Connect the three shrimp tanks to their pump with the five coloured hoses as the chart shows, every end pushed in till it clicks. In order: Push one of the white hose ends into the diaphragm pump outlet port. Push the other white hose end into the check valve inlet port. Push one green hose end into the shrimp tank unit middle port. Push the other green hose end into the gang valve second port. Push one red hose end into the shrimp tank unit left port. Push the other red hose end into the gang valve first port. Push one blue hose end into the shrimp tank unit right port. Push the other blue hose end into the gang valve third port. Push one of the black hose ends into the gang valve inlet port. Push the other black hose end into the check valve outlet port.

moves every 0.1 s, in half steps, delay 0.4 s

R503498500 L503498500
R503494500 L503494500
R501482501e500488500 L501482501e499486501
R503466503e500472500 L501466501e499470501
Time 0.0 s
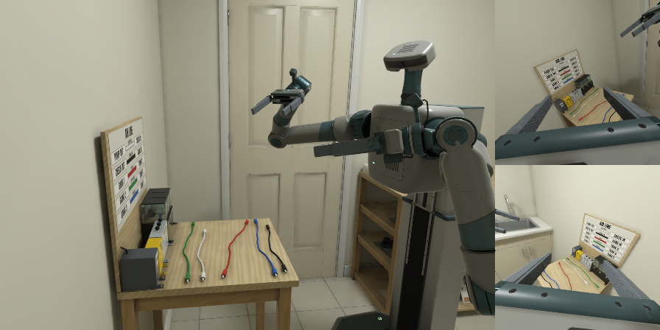C513 R514522560442537427422500562128e537558664 L543537447417523550554516582128e627600402

R503450503e500456500 L503450503e497452500
R504438502e496444496 L504438502e494440494
R503440500e496444496 L504438502e496442496
R503442500e497446497 L503440500e496444498
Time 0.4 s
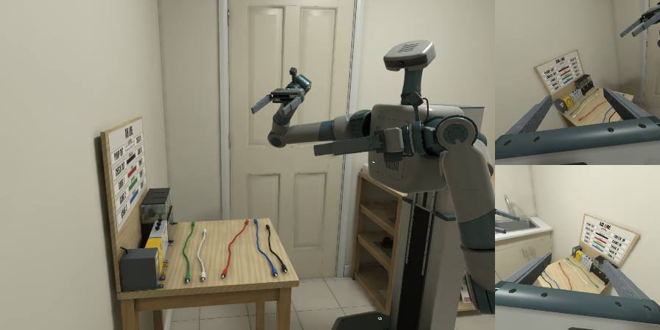C513 R514519560442537427422500562128e537556664 L543534447417523551554516582128e626598401

R503446500e500450500 L501448501e499450501
R501444501e500450500 L501446501e499448501
R503446503e500450500 L501446501e499450501
R503448503e500452500 L503448500e499450501
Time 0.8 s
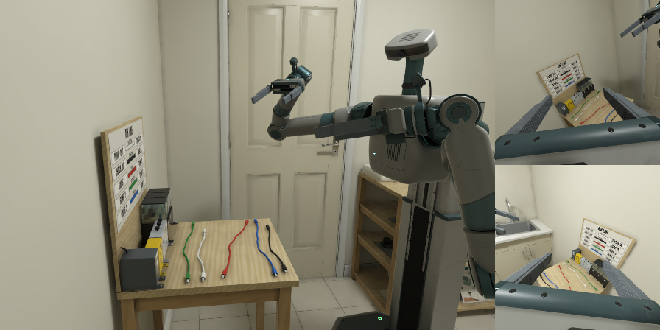C513 R514509560442537427422500562128e537546664 L543524447417523551554516582128e626588400

R504450502e500456500 L503450500e499454501
R503452500e501458499 L504452502e500456503
R503460500e504464502 L503460503e503462509
R503474500e506478503 L503474503e503476509
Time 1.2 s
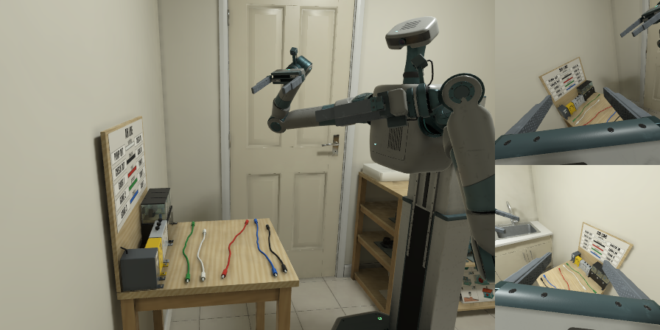C513 R514499560442537427422500562128e537536664 L543515447417523551554516582128e626578400

hold
L503496500
R501498501
hold
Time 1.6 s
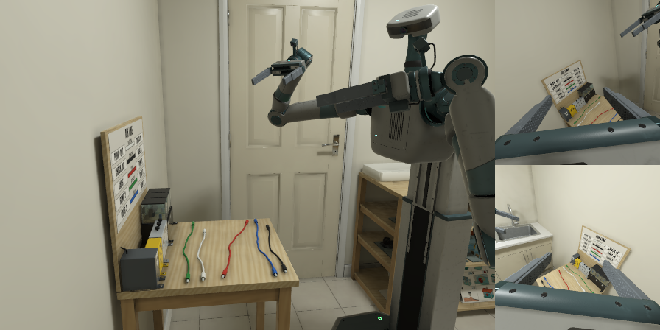C513 R514493560442537427422500562128e537531664 L543508447417523551554516582128e626572401

hold
hold
B501503500
B504509499
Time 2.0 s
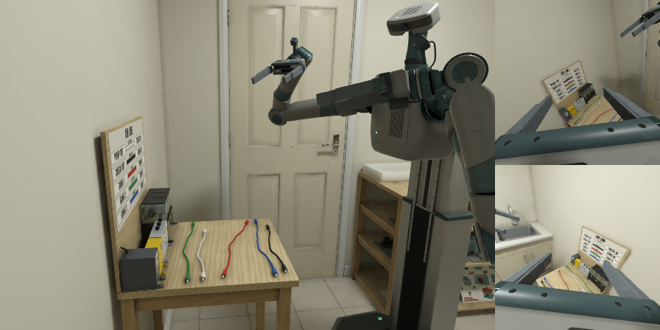C513 R514492560442537427422500562128e537529664 L543508447417523551554516582128e627571402

L501498499 B508517497
B512525496
B515533496
B518540495
B520546494
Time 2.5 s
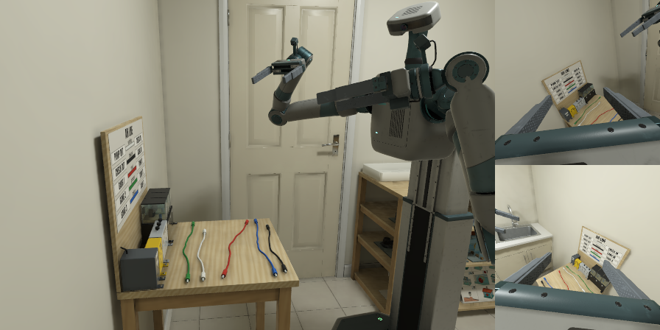C513 R514492560442537427422500562128e537529663 L543507446417523550555516582128e626571400

B523551493
B525555493
B526558492
B527561492
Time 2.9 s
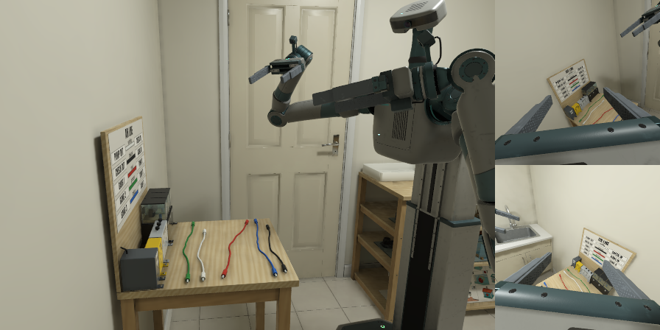C513 R511493546441537428422500563128e536529649 L538508432418523552556516582128e621571385

B529563491
B529563491
B528562492
B527560492
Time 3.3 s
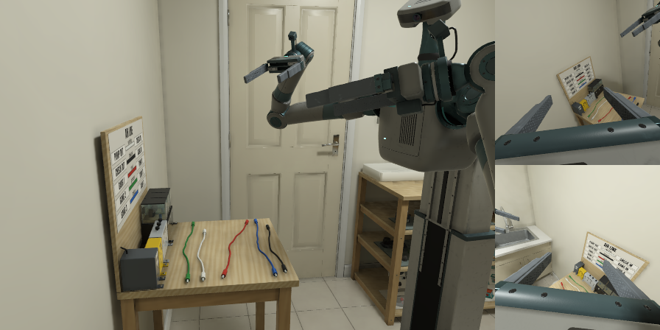C513 R506492523440537429424500565128e533529626 L531507409419523553557516580128e612571360

B526557492
B524553493
B522548494
B519543494
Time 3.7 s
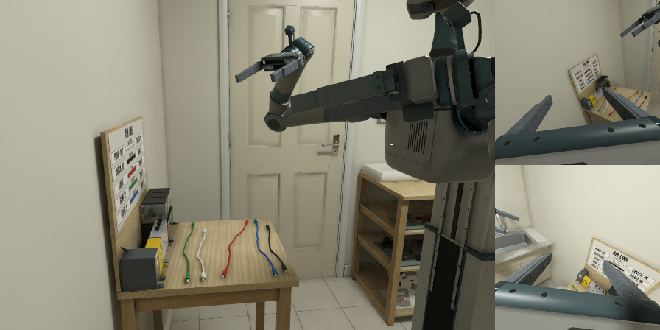C513 R499492497438537431426500567128e529529600 L521508382420523556560516579128e602571332

B516536495
B513529496
B510522497
B506514498
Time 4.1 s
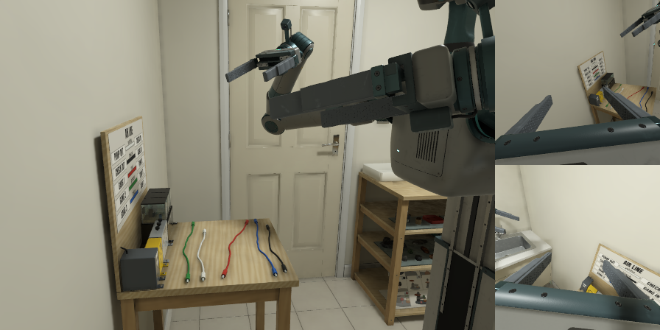C513 R493492472436537433427500569128e525529573 L511508356422523558562516577128e590571303

B503506499
hold
hold
hold
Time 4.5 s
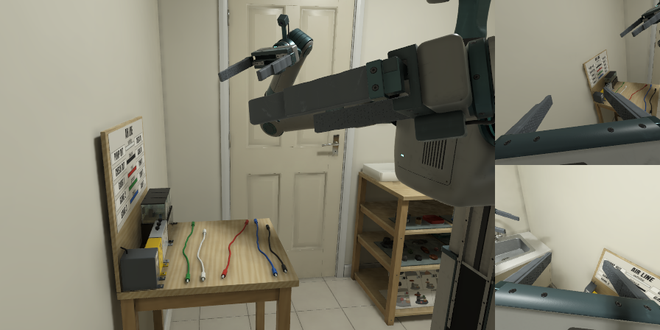C513 R489492461435537433428500570128e523529563 L507508345422523559562516577128e585571292

hold
hold
hold
R499504499501500499500
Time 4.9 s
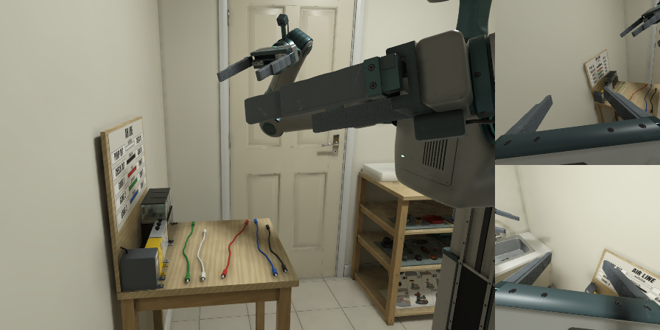C513 R489492461435537433428500570128e523529563 L507507346422523559562516576128e585571292

R493514496503498497500e501504501
R483528491506494494500e506506503
R472544485509492492500e510506507
R462560481510492490500e511508509
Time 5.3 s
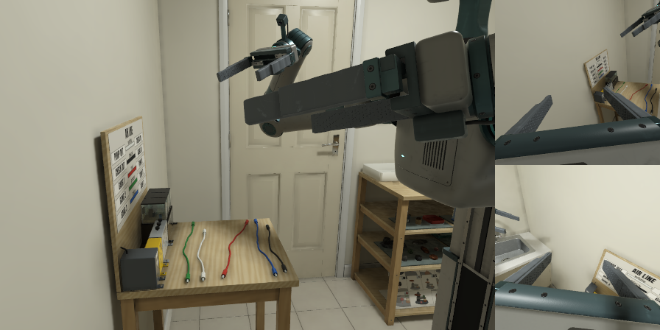C513 R489492461435537433428500570128e523529562 L506508345422523559562516577128e585571292

R455580479513490488500e512508510
R448598480514490486500e514510512
R442616486516490485500e518510516
R439636491517490483500e518512513
